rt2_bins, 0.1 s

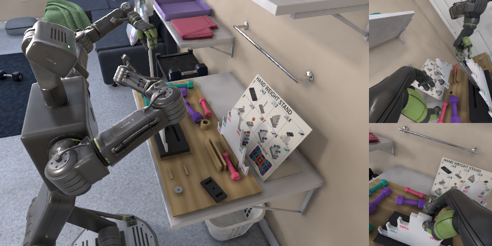R 361 237 271, 11 40 -91, 99 -4 10, 5, tips 16 36 124, 24 56 126, 7 56 125, -10 43 56, -22 42 51. L 398 509 359, 21 -42 -88, -40 79 -47, 42, tips 15 -18 124, 24 -75 125, 6 -75 125, -10 -40 66, -21 -39 60. Base. Camera 196 -733 953, 22 72 -66, 96 -29 -1

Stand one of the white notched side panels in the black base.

0 128 128 128 128 128 128 255 127 120 131 129 131 129 128 131 130 128 128 128 128 128 128 128 128 128 128 128 128 143 128 128 128 128 128 128 128 128 128 128 128 128 128 128 128 128 128 128
